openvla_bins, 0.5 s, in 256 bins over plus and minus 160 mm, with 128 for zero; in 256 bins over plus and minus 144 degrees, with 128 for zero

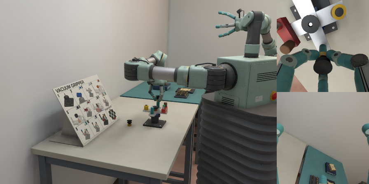R 500 -412 1603, -91 -3 41, 40 -33 86, 142, tips 0 -82 147, 71 41 147, -71 41 147. L 116 41 1531, -1 97 24, -98 -5 18, 15, tips 0 15 146, 13 -8 146, -15 -8 146. Base. Camera 538, 1 -97 -24

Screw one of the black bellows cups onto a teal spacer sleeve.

128 128 128 128 128 128 255 128 128 128 128 128 128 128 128 128 128 128 129 128 182 141 1 128 128 128 128 128 128 128 128 128 128 128 128
